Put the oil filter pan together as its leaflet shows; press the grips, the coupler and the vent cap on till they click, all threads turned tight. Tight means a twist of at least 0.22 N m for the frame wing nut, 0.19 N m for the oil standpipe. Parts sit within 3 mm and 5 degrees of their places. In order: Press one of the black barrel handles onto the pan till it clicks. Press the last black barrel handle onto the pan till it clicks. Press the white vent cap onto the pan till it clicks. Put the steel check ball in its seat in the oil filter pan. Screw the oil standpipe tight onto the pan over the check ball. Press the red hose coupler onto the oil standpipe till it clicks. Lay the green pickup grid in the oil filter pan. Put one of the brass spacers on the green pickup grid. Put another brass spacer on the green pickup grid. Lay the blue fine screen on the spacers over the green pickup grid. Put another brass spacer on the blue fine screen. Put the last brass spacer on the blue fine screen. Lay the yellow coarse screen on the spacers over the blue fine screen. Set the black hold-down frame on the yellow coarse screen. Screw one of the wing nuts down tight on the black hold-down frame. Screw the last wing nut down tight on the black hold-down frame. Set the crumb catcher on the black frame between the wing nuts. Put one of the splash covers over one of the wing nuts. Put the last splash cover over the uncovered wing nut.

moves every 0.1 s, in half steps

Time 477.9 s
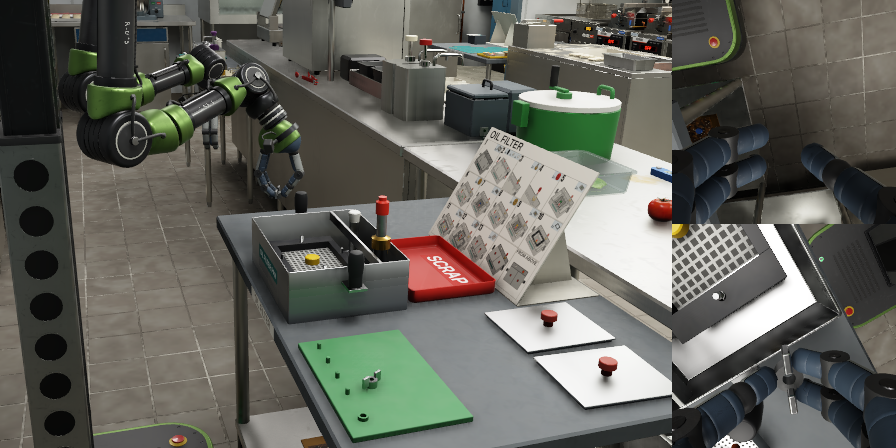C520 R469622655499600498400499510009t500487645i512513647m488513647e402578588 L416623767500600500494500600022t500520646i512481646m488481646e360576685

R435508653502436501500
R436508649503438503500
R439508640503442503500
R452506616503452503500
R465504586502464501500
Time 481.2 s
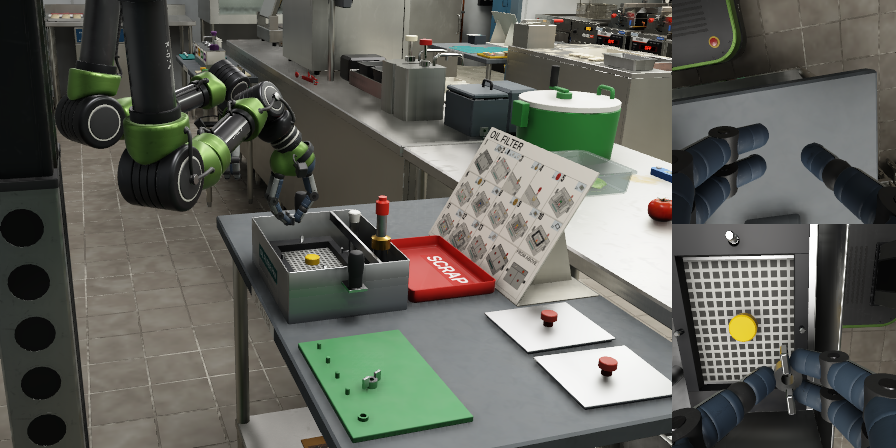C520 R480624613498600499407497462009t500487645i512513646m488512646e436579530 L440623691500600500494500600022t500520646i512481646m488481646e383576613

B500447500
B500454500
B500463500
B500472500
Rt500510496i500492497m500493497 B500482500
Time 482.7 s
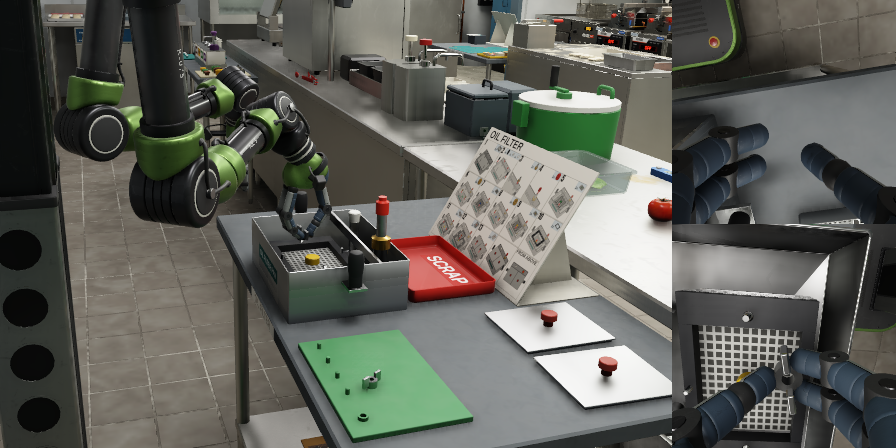C520 R486626602498600498413497451009t500487645i512513646m488513646e445579511 L447623672500600500494500600022t500520646i512481646m488481646e391576590

R492524628502444499500
R490526637502440499500
R490526635502442499500
R491526622502446499500
R493530593504458501500
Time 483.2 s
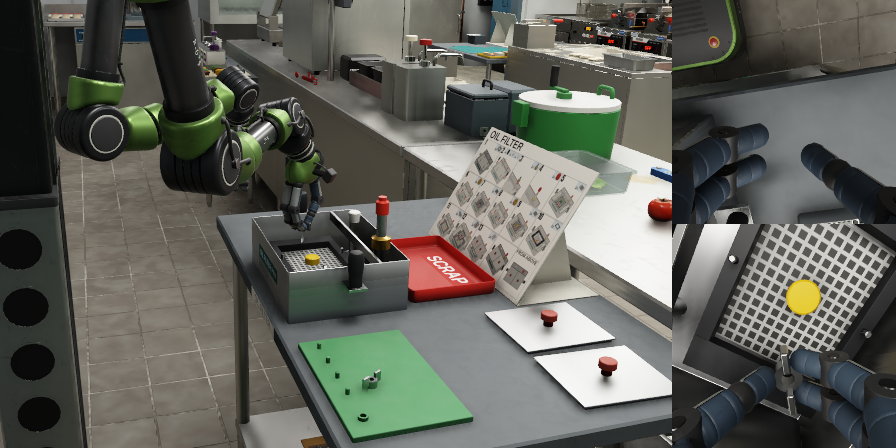C520 R485631628499600497438497422009t500487645i512513646m488513646e451574533 L447623672500600500494500600022t500520646i512481646m488481646e391576590

R495530561504472501500
R495522530
R496510509502494499500
hold
R499500496
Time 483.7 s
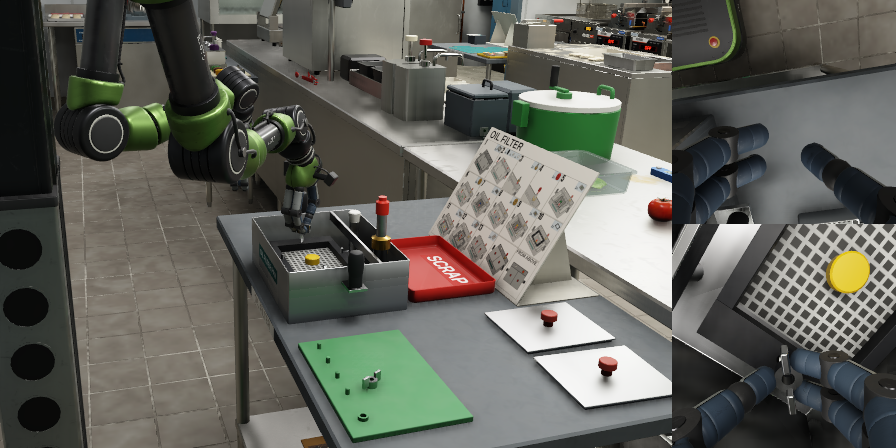C520 R484635636499600498449498414009t500487645i512513646m488513646e452571539 L447623672500600500494500600022t500520646i512481646m488481646e391576590

hold
hold
R499500502498500499500
R497504505495500497500
R497508505495500497500
R497510503
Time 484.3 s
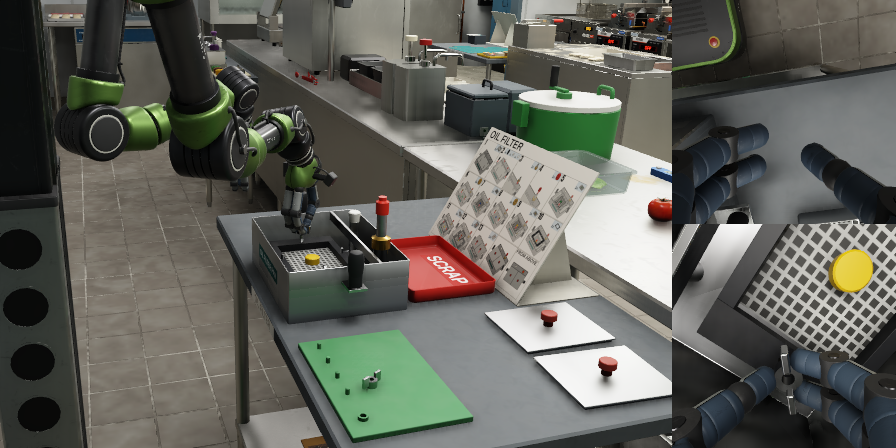C520 R484636637500600496449497414009t500487645i512513646m488513646e452570541 L447623672500600500494500600022t500520646i512481646m488481646e391576590

R498512501
R499512498
R499512496
R499516496
R500494500
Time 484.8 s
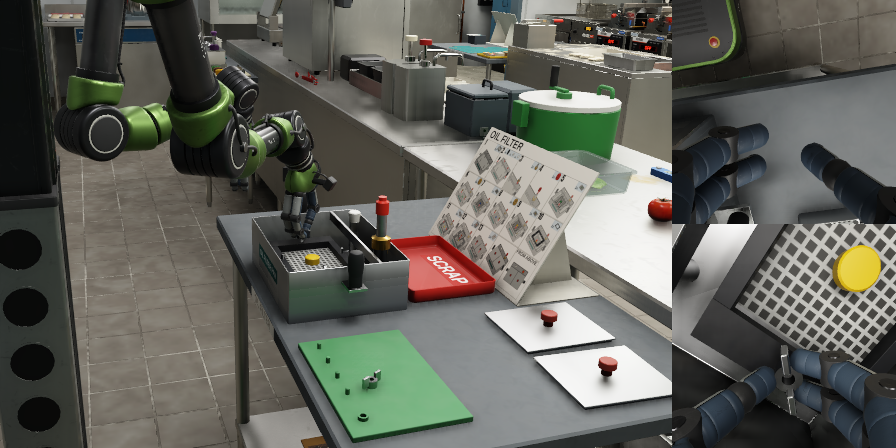C520 R484639637500600495449496414008t500487645i512513646m488513646e453570542 L447623672500600500494500600022t500520646i512481646m488481646e391576590

hold
R498484501
Ri500490496m500493498
Rm500491497
Rt500505498i500493498
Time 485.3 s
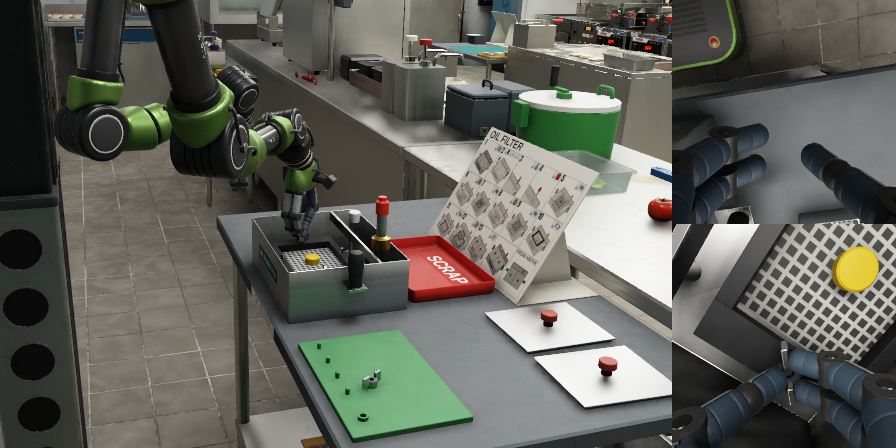C520 R484638637500600496449496414001t500493643i512511646m488512646e452570542 L447623672500600500494500600022t500520646i512481646m488481646e391576590

R500492500
R498484501
R498480501m500492497
R498482501500500500500t500506498i500493497
Rt500503499i500493497m500491497
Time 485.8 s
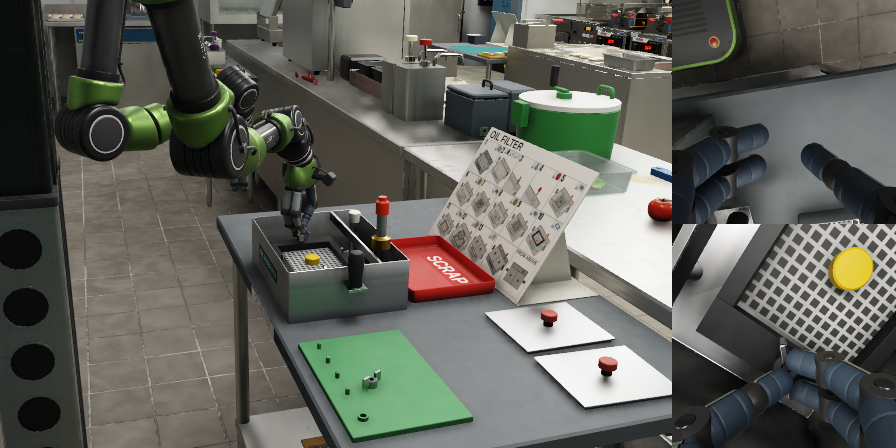C520 R484636637500600495449496414000t500497641i512510646m488511646e452570542 L447623672500600500494500600022t500520646i512481646m488481646e391576590

Rt500499501i500496499m500494498
Rt500499501
Rt500500501i500497499
Rt500502499i500496498m500495498
R499498498m500494498
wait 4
Rt500501500m500495498
Rt500493502i500503500m500502500
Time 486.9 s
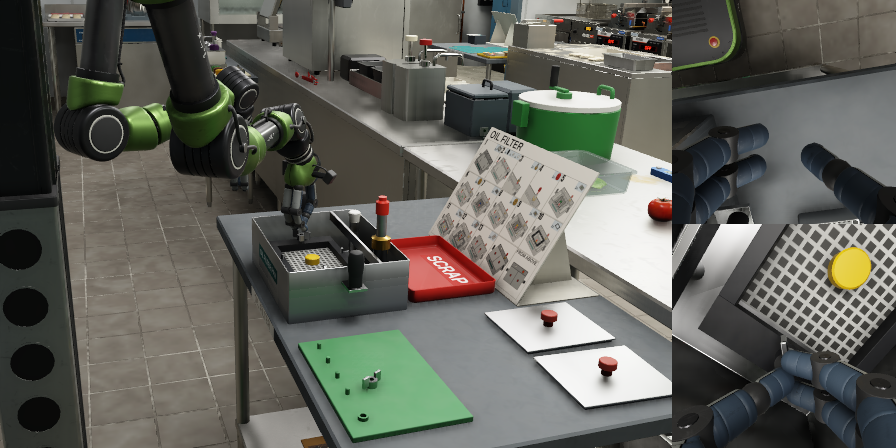C520 R484635638500600495449496414000t500498642i512507645m488508646e452570542 L447623672500600500494500600022t500520646i512481646m488481646e391576590

R499496498506500500500t500482503i500513501m500511501
R501496496510500499500t500478503i500517501m500516501
Rt500483502i500515501m500514501
R498500494i500508501
R497508495m500504500
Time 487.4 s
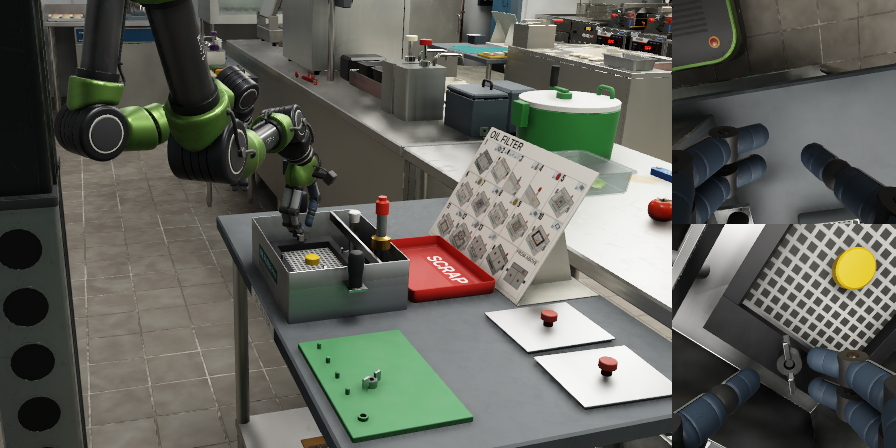C520 R484635638500600500449500414032t500475645i512524646m488524647e452571540 L447623672500600500494500600022t500520646i512481646m488481646e391576590

R497516497
R498524499
R499524496
R502514485
R506502474502500499500
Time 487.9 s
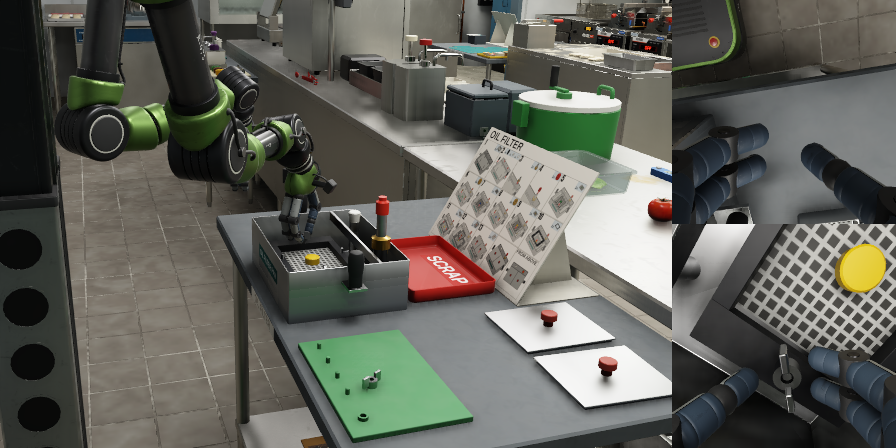C520 R484640637500600499449500414033t500474645i512525647m488525647e452571540 L447623672500600500494500600022t500520646i512481646m488481646e391576590

R506496459
R501496450
R487498450
R470498458
R457500476
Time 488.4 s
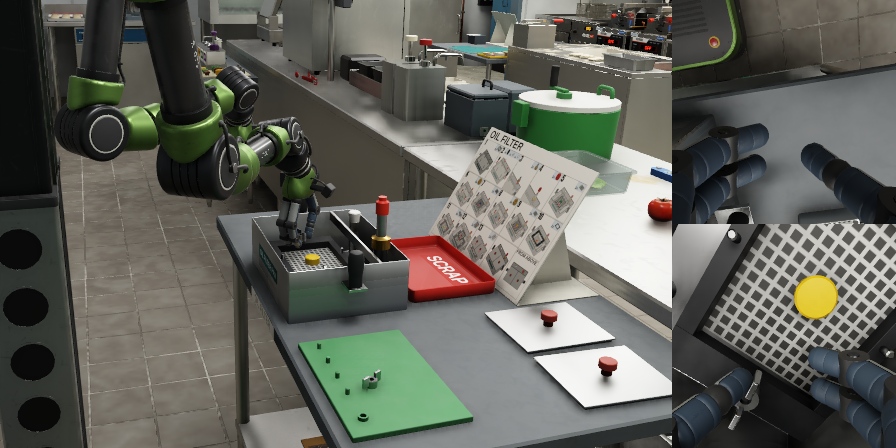C520 R483639628501600500449501414037t500470646i512525647m488525647e450575530 L447623672500600500494500600022t500520646i512481646m488481646e391576590

R448502497t500504499
R449502526t500505499
R459502548t500503500
R489500554
R519500549t500497501
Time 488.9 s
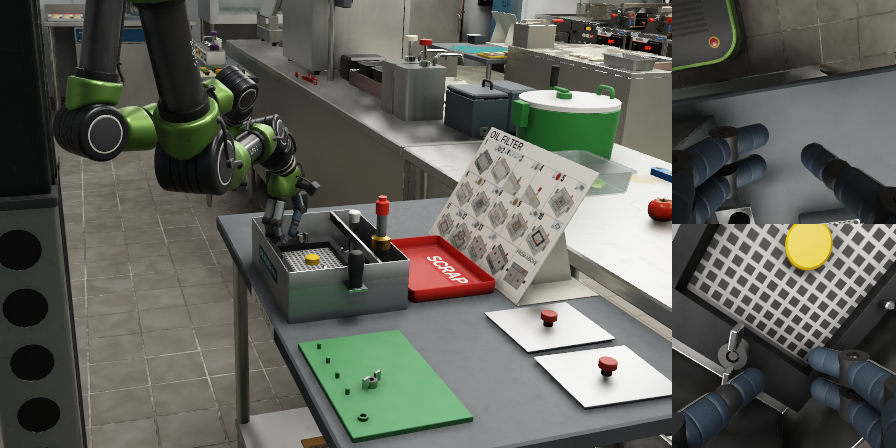C520 R476639632501600500448501414029t500479644i512525647m488525647e449574533 L447623671500600500493500600022t500520646i512481646m488481646e391576590

R543500528t500495501
R552500503t500494501
R545500476
R530498457t500495501
R503498448
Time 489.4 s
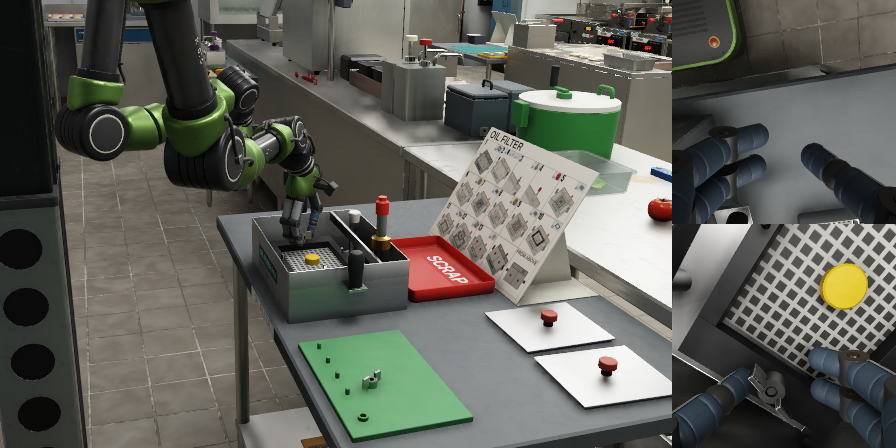C520 R485639632500600500449500414036t500471646i512525647m488525647e451573535 L447623672500600500494500600022t500520646i512481646m488481646e391576590

R479498450
R460500467t500502500
R449500488t500504500
R448502516t500507499
R452502539t500506499
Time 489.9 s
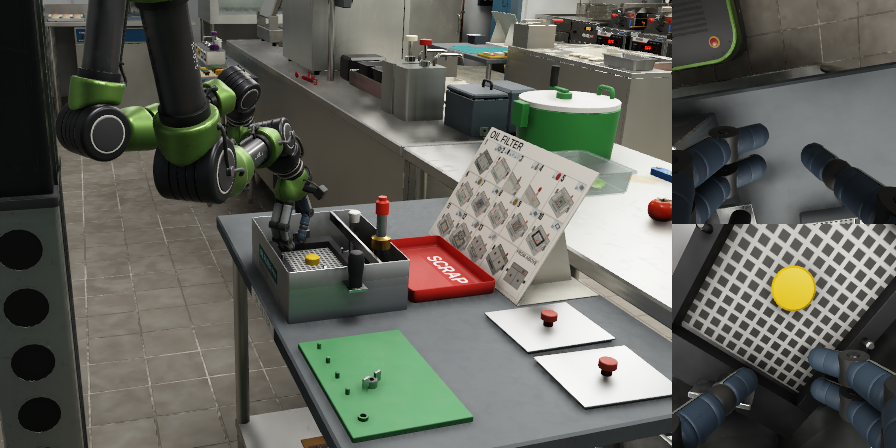C520 R480639626501600500447501415034t500473646i512525647m488525647e448576528 L448623671500600500494500600022t500520646i512481646m488481646e391576590

R473500557t500503500
R503500557t500499500
R530500542t500496501
R548500518t500494501
R550498487t500494501
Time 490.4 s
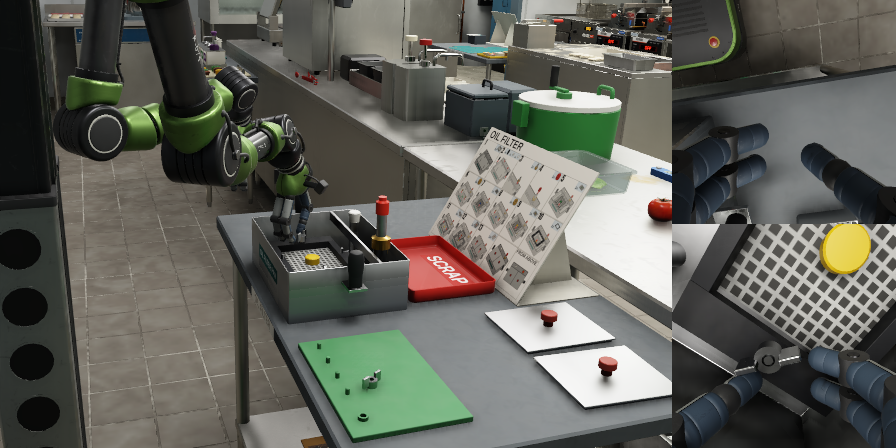C520 R481640636500600500449500414031t500476645i512525647m488525647e450572538 L446623672500600500493500600022t500520646i512481646m488481646e391576590

R540498463t500495501
R515498448t500496501
R490500447
R467500459t500501500
R453500477
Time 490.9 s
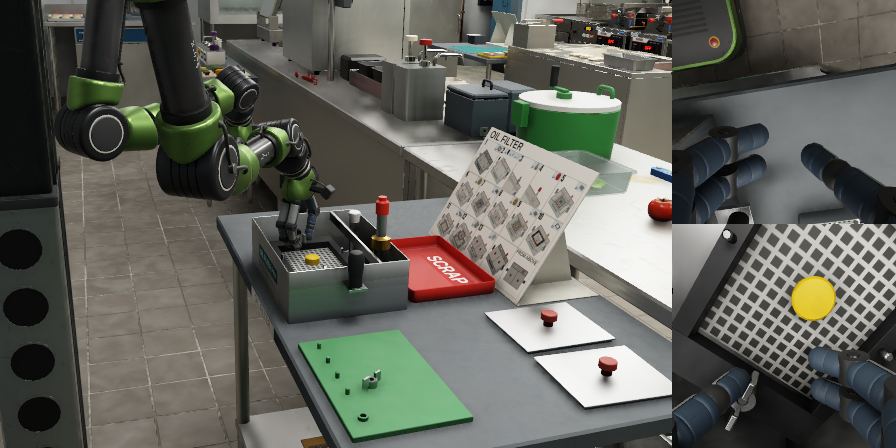C520 R483640627501600500449501414040t500468647i512525647m488525647e450575530 L447623672500600500494500600022t500520646i512481646m488481646e391576590

R449502503t500505499
R448502530t500506499
R464500553t500504499
R490498558
R521500548
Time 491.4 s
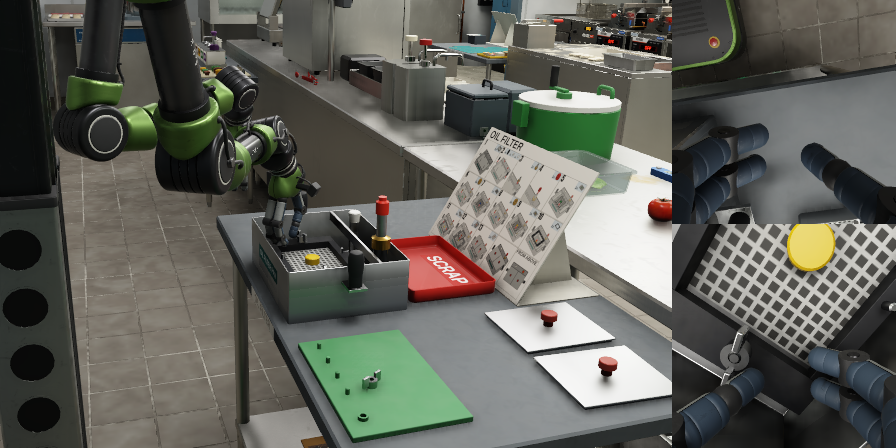C520 R476640632501600500448500414029t500478644i512525647m488525647e449574533 L447623671500600500493500600022t500520646i512481646m488481646e391576590

R543500528t500496501
R551500499t500495501
R547498473t500495501
R525498454t500496501
R502500446
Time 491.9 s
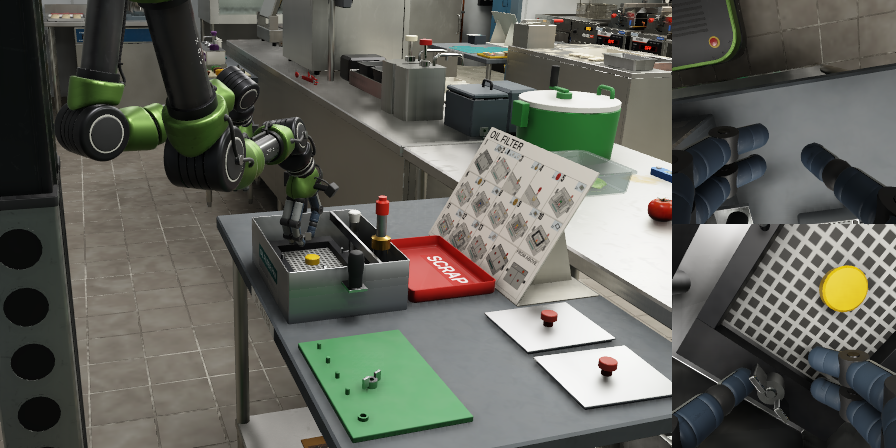C520 R485640632500600500449500414036t500472646i512525647m488525647e451573535 L447623672500600500494500600022t500520646i512481646m488481646e391576590

R475500453
R458500467
R449500493t500503500
R447502518t500505499
R457502542t500505499
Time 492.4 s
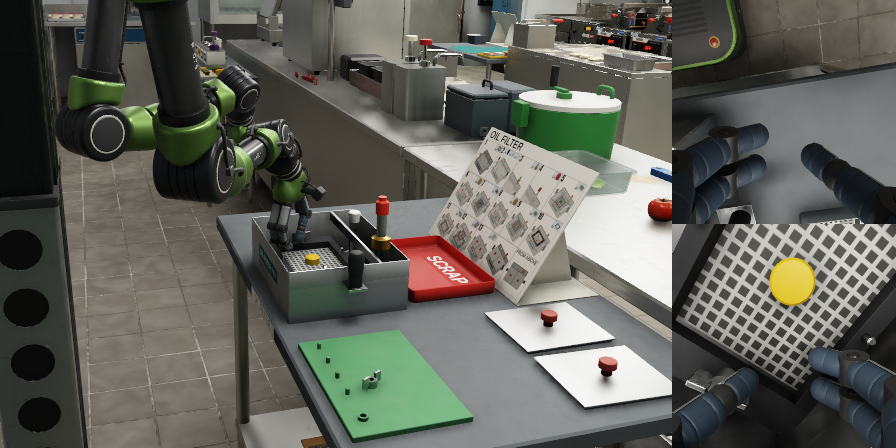C520 R478640628501600500448500415032t500475645i512525647m488525647e448575529 L447623671500600500494500600022t500520646i512481646m488481646e391576590

R480500557
R510498553
R530498542t500496501
R533498522t500495501
Rt500494501
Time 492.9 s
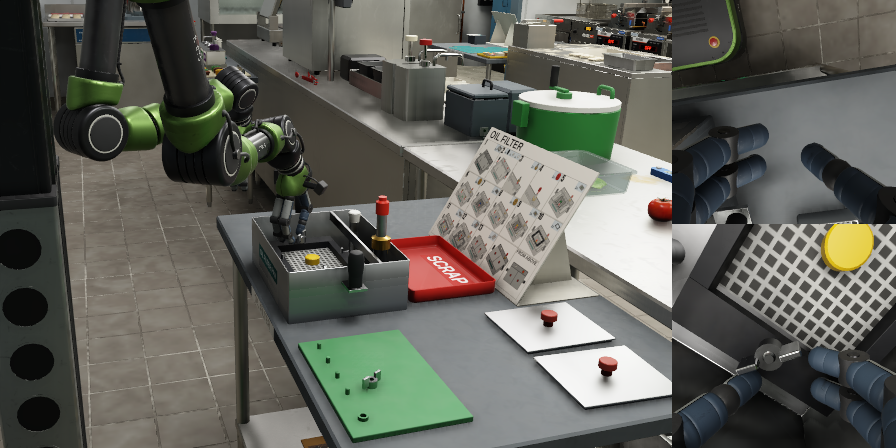C520 R480640637500600500449500414032t500476645i512525647m488525647e450572538 L447623672500600500493500600022t500520646i512481646m488481646e391576590

Rt500495501
hold
hold
hold
R516500490
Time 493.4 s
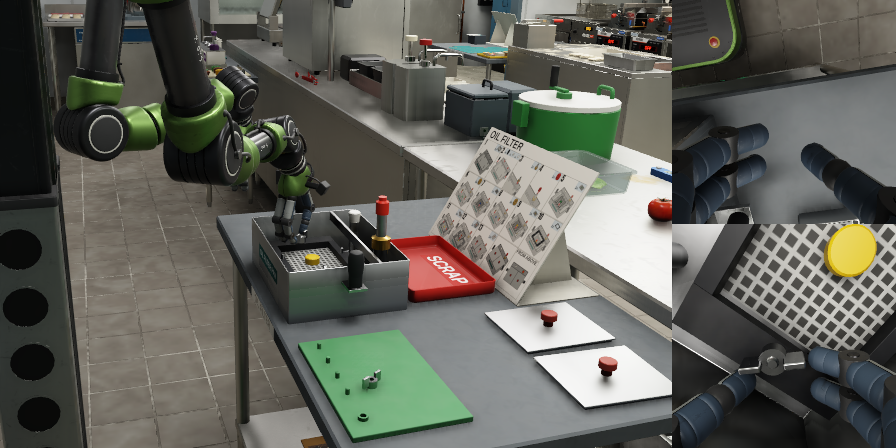C520 R480640637500600500449500414035t500472646i512525647m488525647e451572538 L447623672500600500494500600022t500520646i512481646m488481646e391576590

R531500475
R529500459
R516500450t500500501
R504500460t500501500
Rt500503500
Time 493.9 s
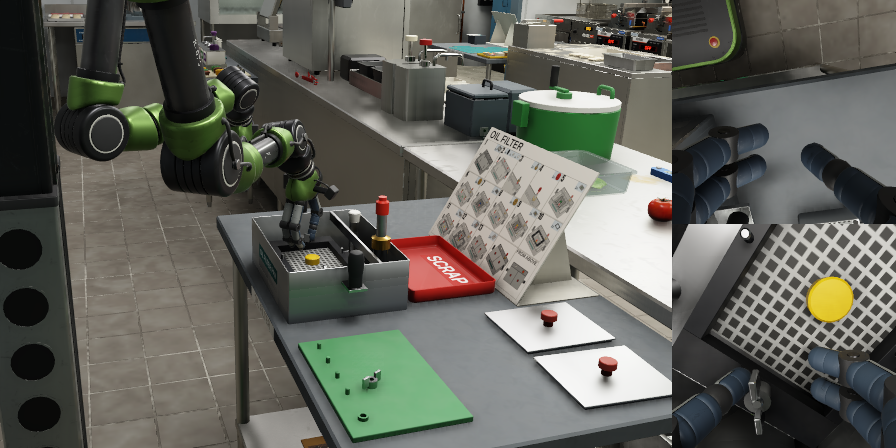C520 R485640630500600500449500414037t500470647i512525647m488525647e451574532 L447623672500600500494500600022t500520646i512481646m488481646e391576590

R497498490t500504499
Rt500505499
hold
Rt500506499
Rt500506498
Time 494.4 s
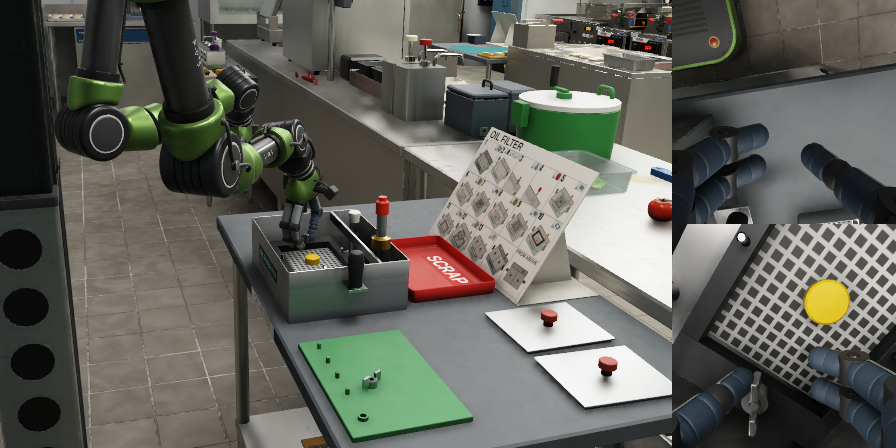C520 R485640629500600500449500414036t500471646i512525647m488525647e451574532 L447623672500600500494500600022t500520646i512481646m488481646e391576590

R494498493t500506498
R491498490t500506498
R486498487
R484498486t500506499
R480498487
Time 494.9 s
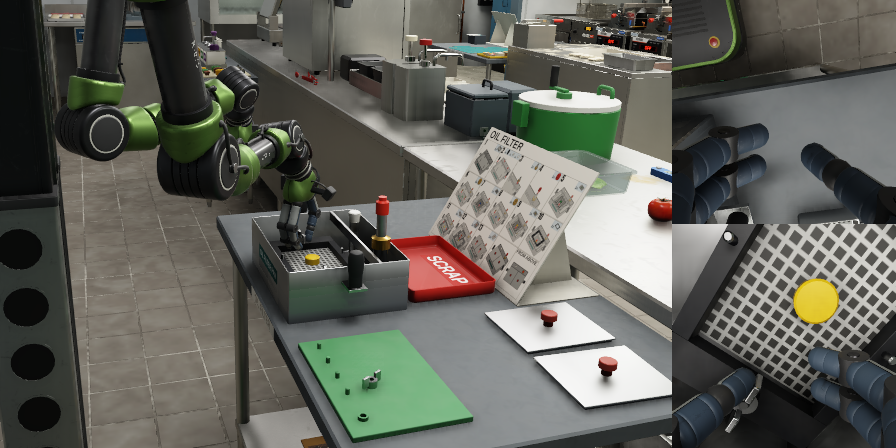C520 R483640628501600500449500414035t500472646i512525647m488525647e450575530 L447623672500600500494500600022t500520646i512481646m488481646e391576590

R478500487
R481500490
Rt500508498
Rt500509498
Rt500510498
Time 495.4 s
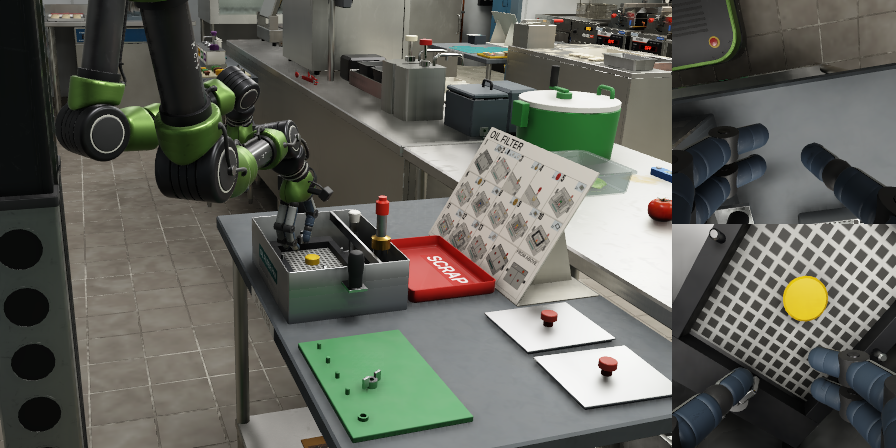C520 R482640627501600500448501415037t500471646i512525647m488525647e449575529 L447623672500600500494500600022t500520646i512481646m488481646e391576590

Rt500511497
R486500495
R479500497t500512497
R468500498
R471500499
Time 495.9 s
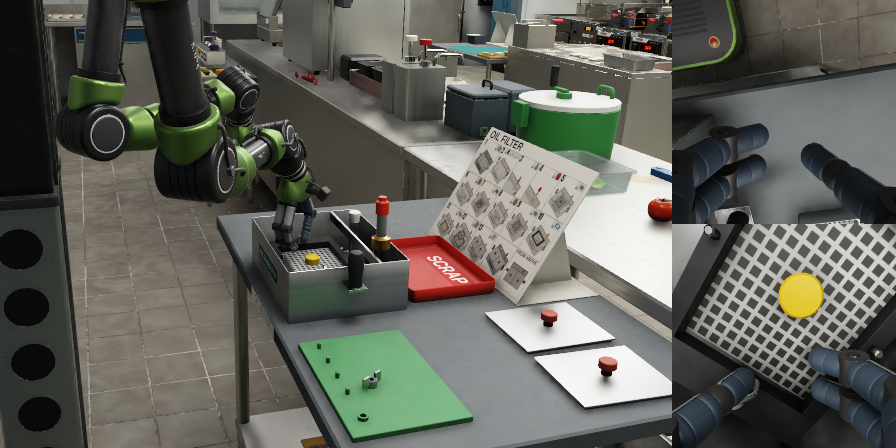C520 R481640626501600500447501415036t500472646i512525647m488525647e449576528 L447623672500600500494500600022t500520646i512481646m488481646e391576590

Rt500512497
hold
R476500502t500513497
Rt500514497
hold
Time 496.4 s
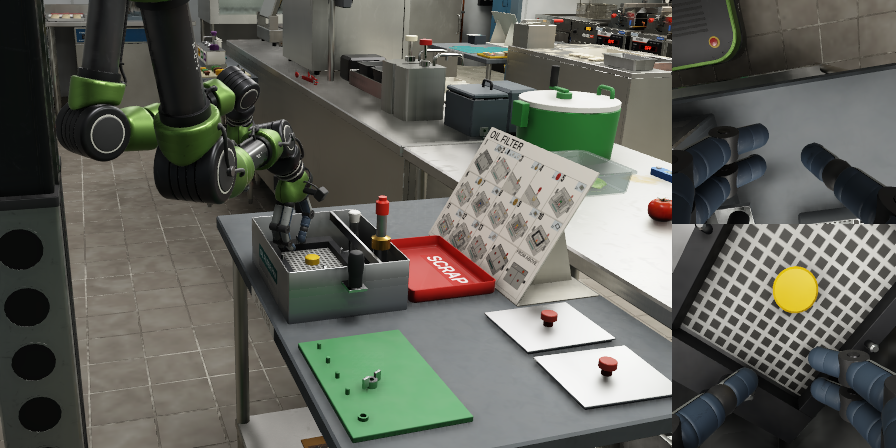C520 R480640626501600500447501415034t500474646i512525647m488525647e448576528 L447623672500600500494500600022t500520646i512481646m488481646e391576589

Rt500512497
hold
hold
R496498499
R510498497
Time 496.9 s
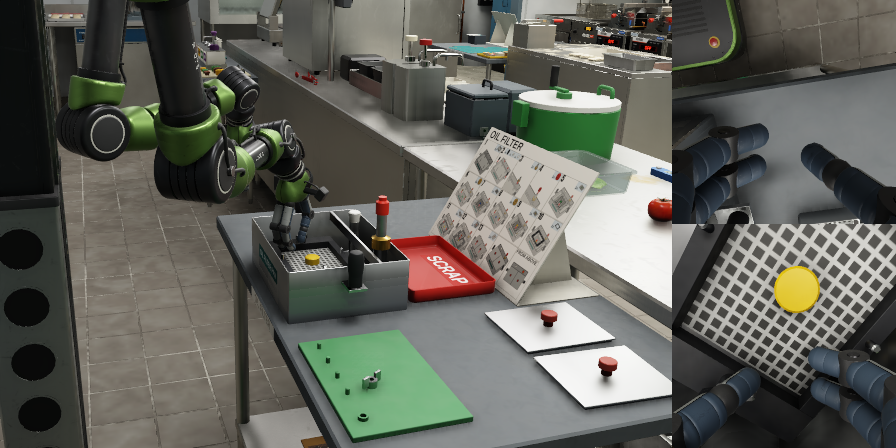C520 R480640627501600500447500415032t500475645i512525647m488525647e448576528 L447623672500600500494500600022t500520646i512481646m488481646e391576589

R513482495t500510497
R510460491500500500500t500505499i500497500m500498500
R507446471500510500500t500498501
R507446447500520500500t500499501i500495499m500495499
R509454409500534500500t500494502i500498500m500497500
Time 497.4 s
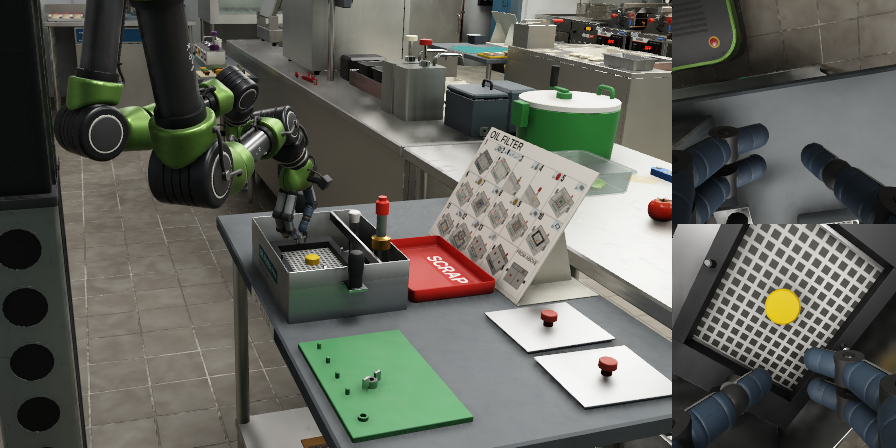C520 R483632621500600500442500418021t500483644i512521646m488522646e448577525 L447623672500600500493500600022t500520646i512481646m488481646e391576590

R511462375500548500500
R515468353500558500500
R519472344500564500500t500498501
R525476343500564500500
R531480341498566501500
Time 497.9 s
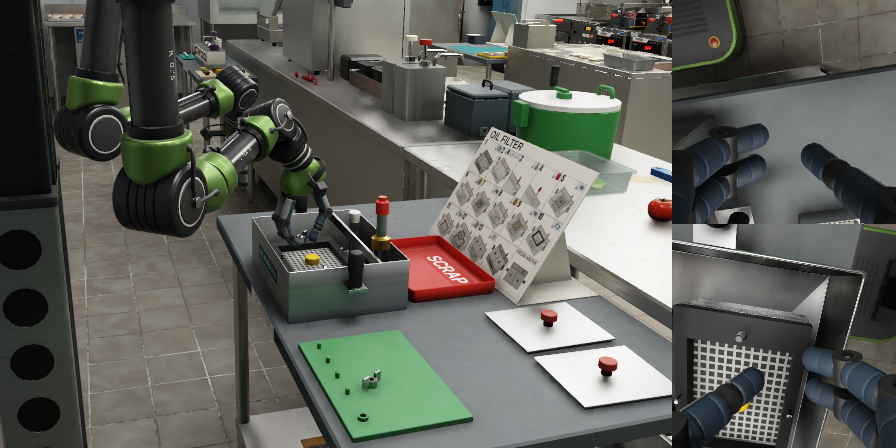C520 R487625590500600501413501450025t500478646i512521647m488521646e442579502 L447623672500600500494500600022t500520646i512481646m488481646e391576590

R536486344498566501500
R541496347498566501500
R544516352498564499500
R546536353498562499500
R549552357498562499500
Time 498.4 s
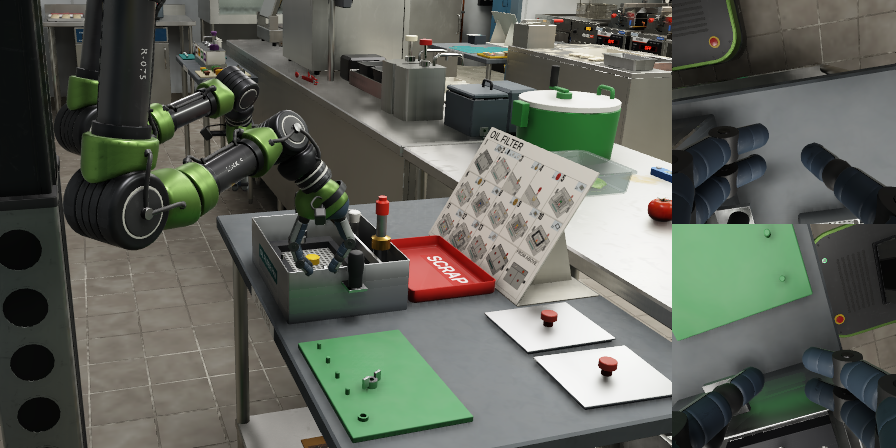C520 R497628557500600501400500496025t500478646i512521647m488521646e431577486 L447623672500600500494500600022t500520646i512481646m488481646e391576590

R554558360498562499500
R559560361498562499500
R564560363498560499500
R565560367498558499500
R565556376498556499500
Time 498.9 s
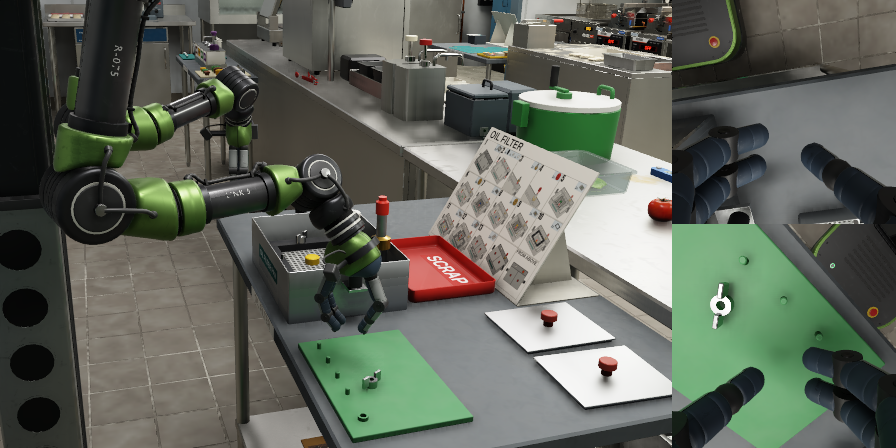C520 R510640528500600501409499540025t500478646i512521647m488521646e421576489 L447623672500600500494500600022t500520646i512481646m488481646e391576590

R554548399498546499500
R542538425498534499500
R525526454498520499500
hold
R504504493499504498500
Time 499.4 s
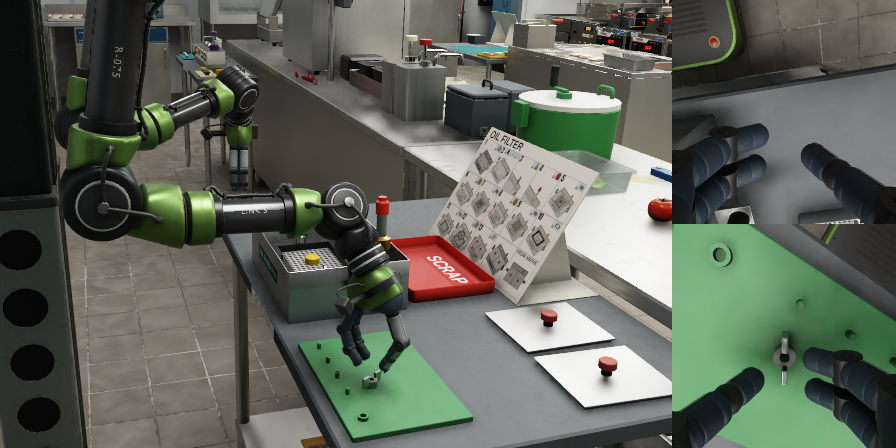C520 R517647515500600500418500558025t500478646i512521647m488521646e423577496 L447623672500600500494500600022t500520646i512481646m488481646e391576590

hold
hold
R500514500500512500500
R500528500498520501500
R500542500498520501500
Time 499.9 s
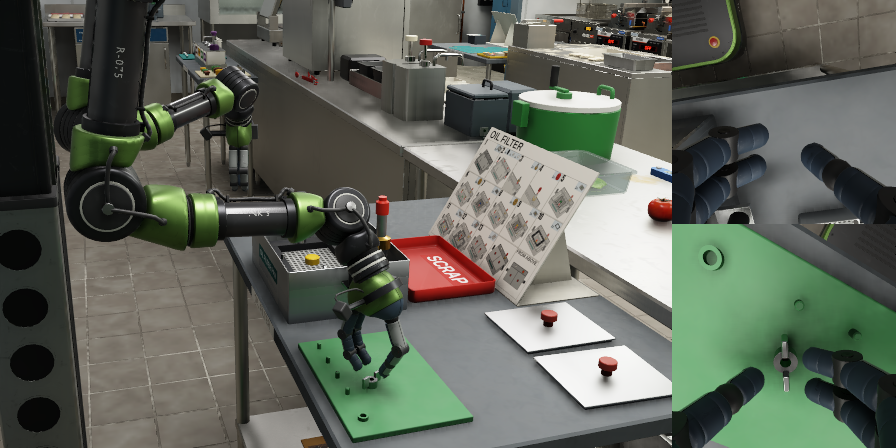C520 R517650515500600500423500564025t500478646i512521647m488521646e424577496 L447623672500600500494500600022t500520646i512481646m488481646e391576590

R500546500t500505500i500496500m500496500
R500534500t500506500i500495500m500495500
R498520499t500506500i500495500m500495500
Rt500506500i500495500m500495500
Rt500506500i500495500m500495500
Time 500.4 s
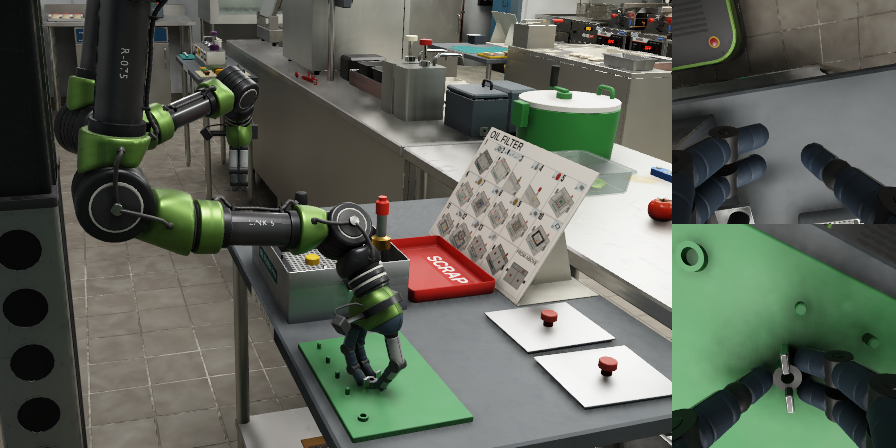C520 R518655515501600499425501566014t500484646i512515647m488515647e427578497 L447623672500600500494500600022t500520646i512481646m488481646e391576590

Rt500506500i500495500m500495500
Rt500502499i500499500m500495500
R496504501t500504498i500498499m500499499
R495500503t500508497i500495498m500497498
R490482509t500513495i500492497m500495497
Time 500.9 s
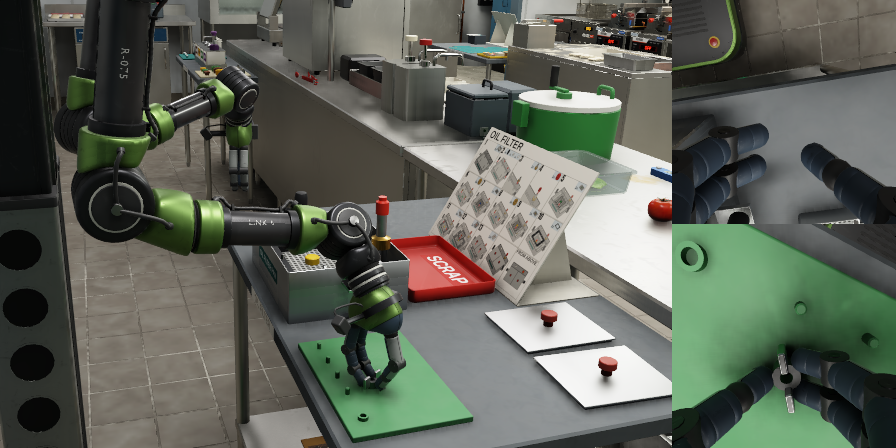C520 R518655515501600499425501566011t500485646i512513647m488512646e427578497 L447623672500600500494500600022t500520646i512481646m488481646e391576590

R483458523502498501500t500514494i500491496m500492497
R465438555502496501500t500512495i500490496
R449432590501494502500t500511496
R436430620501492502500m500491497
R434430635501490502500
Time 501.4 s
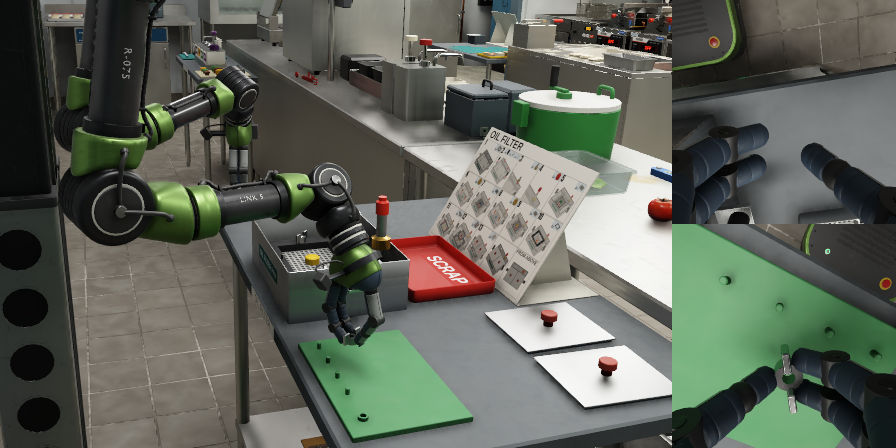C520 R509642532500600499423500563008t500487645i512514647m488512646e426577492 L447623672500600500493500600022t500520646i512481646m488481646e391576590

R438428644502490501500
R448428650502490501500
R457428654503490503500
R465432658503490503500
R473446656503490503500
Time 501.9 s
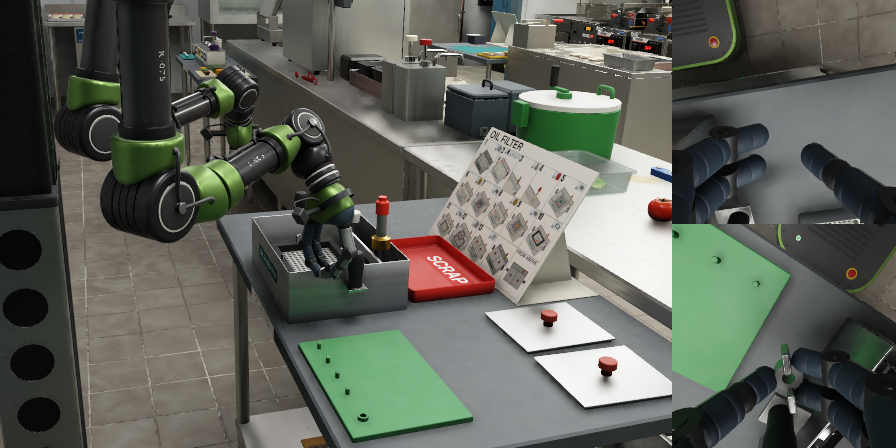C520 R498627564500600500418500557008t500487645i512514647m488512646e439579498 L447623672500600500494500600022t500520646i512481646m488481646e391576590

R482468653501490504500
R491508647501490504500
R499542637501490502500
R503560605502494501500
R504558569502496501500
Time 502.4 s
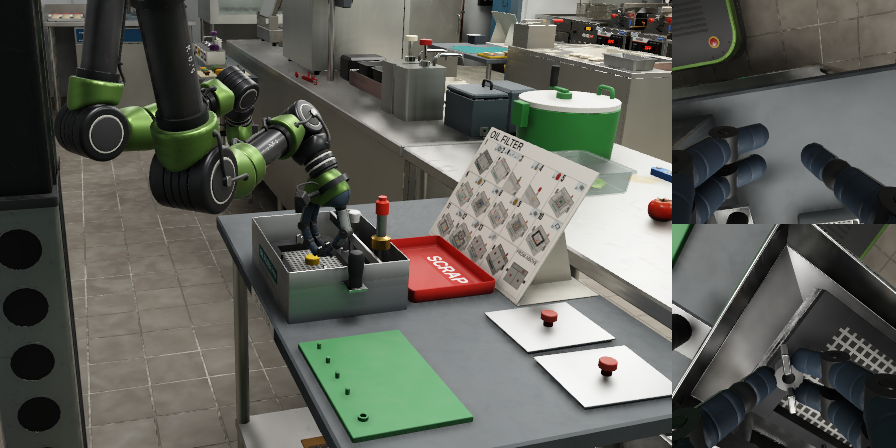C520 R497632593498600500415499552008t500487645i512514647m488512646e450577521 L447623672500600500494500600022t500520646i512481646m488481646e391576590

R500538533
R499518513
hold
hold
R499498496502500499500
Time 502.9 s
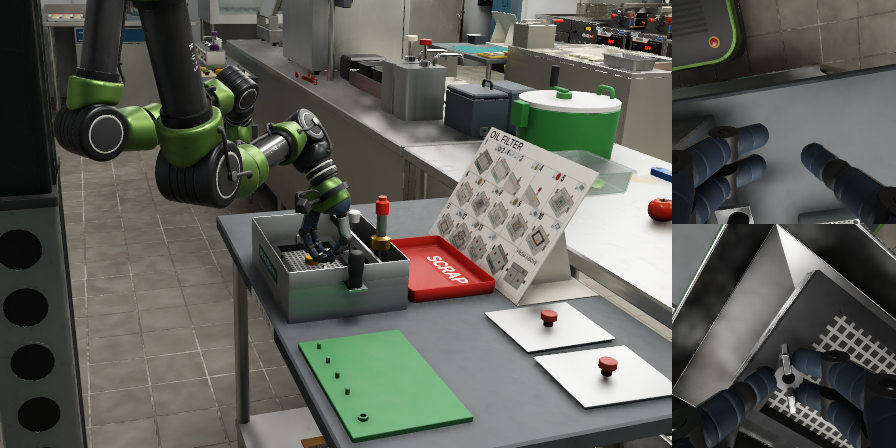C520 R497636597498600501414498551008t500487645i512514647m488512646e451576525 L447623672500600500494500600022t500520646i512481646m488481646e391576590

hold
hold
R499500498
R501502498
R501506498
R501510498
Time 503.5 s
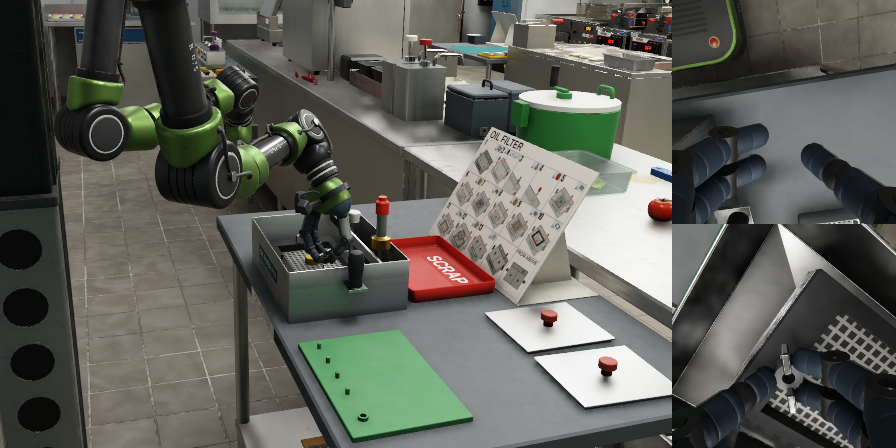C520 R498636596498600501414498551008t500487645i512514647m488512646e451576525 L447623672500600500494500600022t500520646i512481646m488481646e391576590

R501512496
R499512496
R499512496
R498514499
R499512498
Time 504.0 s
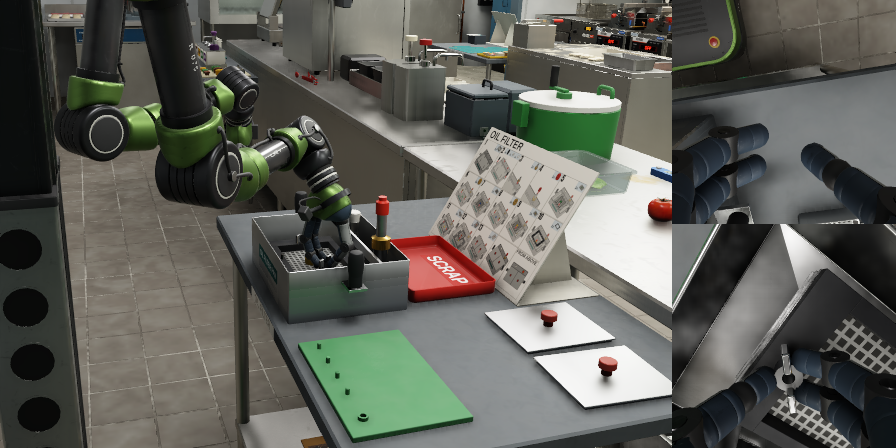C520 R498639596498600501414498551008t500487645i512514647m488512646e451576525 L447623672500600500494500600022t500520646i512481646m488481646e391576590

R499508498
hold
Rt500510497i500489496
hold
hold
R499500498
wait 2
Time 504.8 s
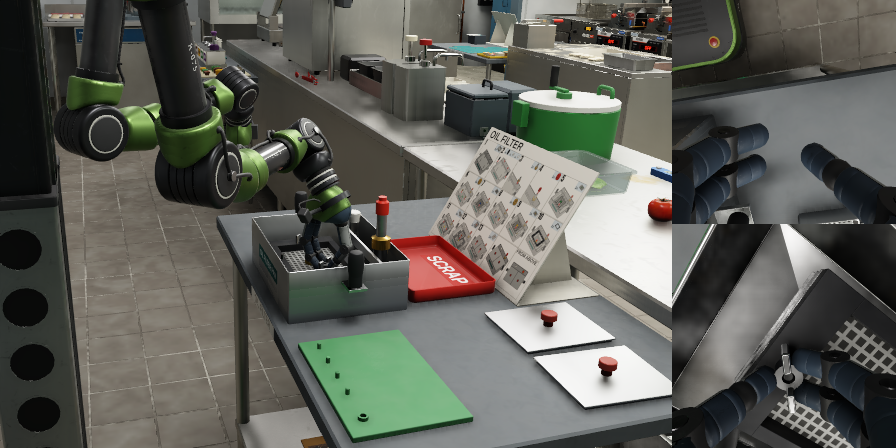C520 R498640596498600501414497551008t500487646i512514647m488512646e451576525 L447623672500600500494500600022t500520646i512481646m488481646e391576590

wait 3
R500500500t500506497i500492497m500494498
R500498500t500502499i500498499m500499499
Rt500499500i500501500m500501500
Rt500498500i500502500m500503500
Rt500497500i500503500m500504500
R498498499t500494500i500505500m500505500
R486494495499500496500t500489499i500512499m500510500
R471490493497500495500i500509499
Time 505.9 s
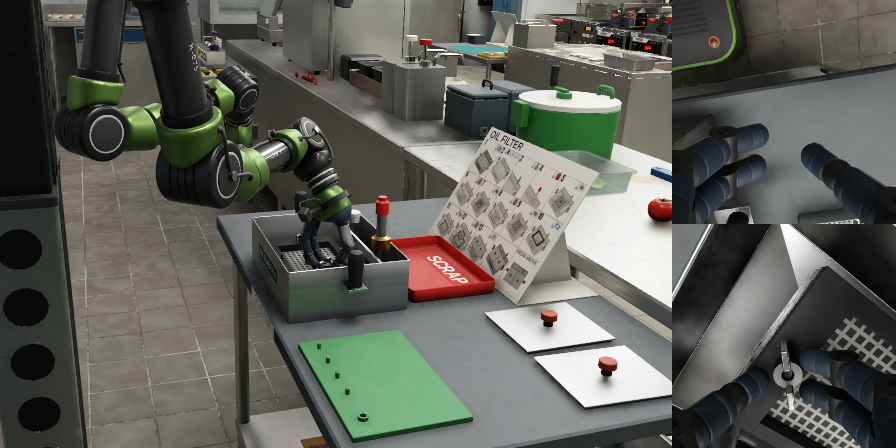C520 R498640596498600501414498551023t500480646i512521647m488519646e451576525 L447623672500600500494500600022t500520646i512481646m488481646e391576590

R456492491t500494500i500504500
R449496495
R451500509
R458500528
R476500541t500503499
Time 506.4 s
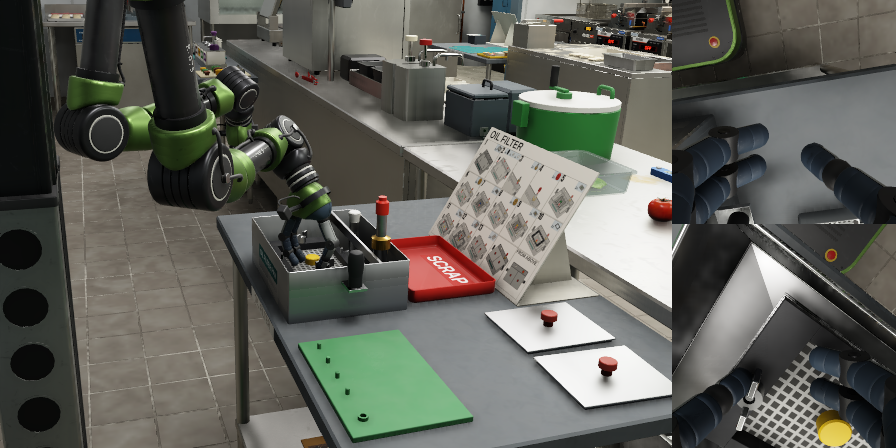C520 R488639597500600499414501552038t500470646i512525647m488524646e448577524 L447623672500600500494500600022t500520646i512481646m488481646e391576590

R499498552t500505499
R527498549t500505499
R548498535
R552502503
R547502475
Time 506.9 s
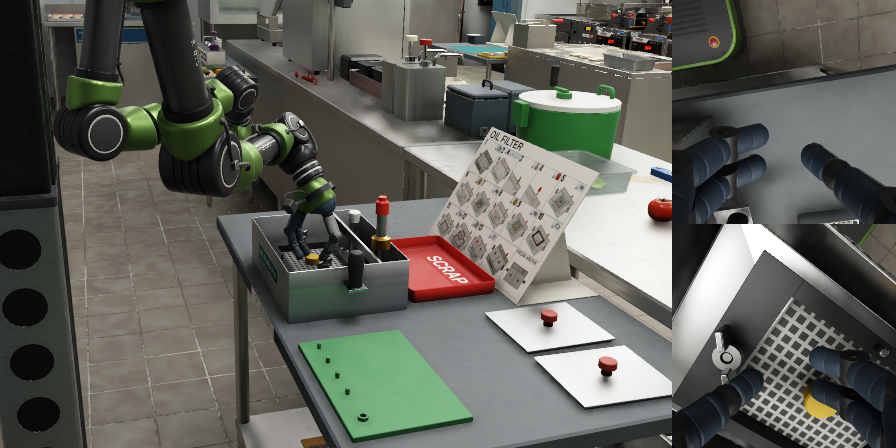C520 R491639604500600499414501552030t500478645i512525647m488525646e451574532 L446623672500600500493500600022t500520646i512481646m488481646e391576590

R527500454t500496501
R504500443
R475500453t500495501
R456500468t500495501
R449500493
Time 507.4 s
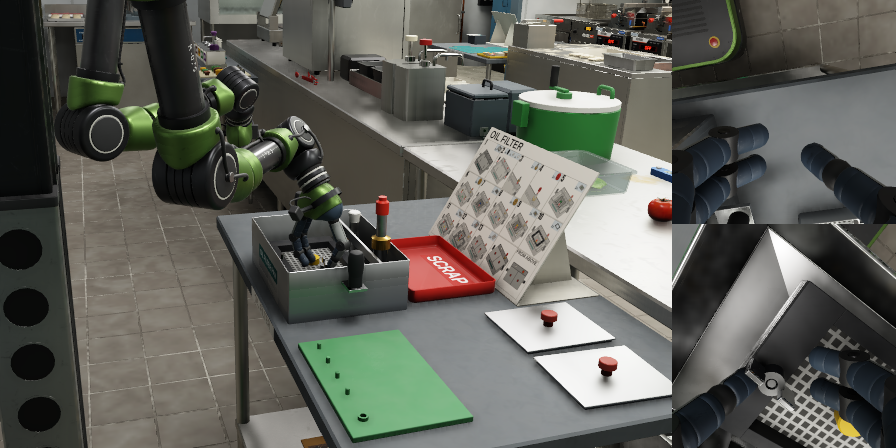C520 R493639596500600500414500551035t500472646i512525647m488525646e449577524 L447623672500600500494500600022t500520646i512481646m488481646e391576590

R451500517
R468500537t500502500
R488500549t500504499
R518498551t500506499
R541496545t500505499
